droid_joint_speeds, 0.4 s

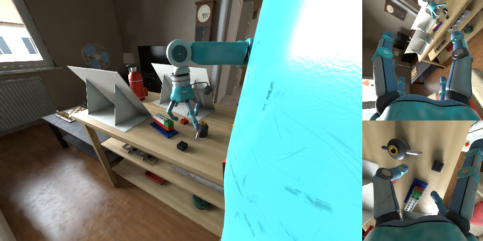R joints 10 72 -20 120 69 -97 -15, 314 -436 119, -8 -8 -99, 60 79 -12, 65, tips 0 -45 123, 95 0 110, 0 34 115, -96 0 108. L joints 26 48 17 100 -60 92 -150, 421 310 407, 13 -96 -26, -96 -6 -26, 126, tips 0 73 123, 73 0 123, 0 -73 123, -73 0 123. Torso joints 481. Base. Head -60 30. Camera 122 -78 339, 44 -75 -50, -86 -51 0

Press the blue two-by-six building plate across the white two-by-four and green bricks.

[-1.33, 0.32, 0.86, 0.33, 0.28, 0.65, -0.29, 0.63, 0.000, 0.032, -0.024, 0.000, 0.000, 0.000, 0.000, -0.014, -0.008, 0.002, 0.000, 0.002, 0.00, 0.00, 0.00, 0.00, 0.00, 0.00, 0.00, 0.00, 0.000, 0.000, 0.000, 0.000, 0.000, 0.000, 0.000, 0.000, 0.000, 0.000, 0.000, 0.000, -0.002, 0.000, 0.000, 0.000, 0.00, 0.00]
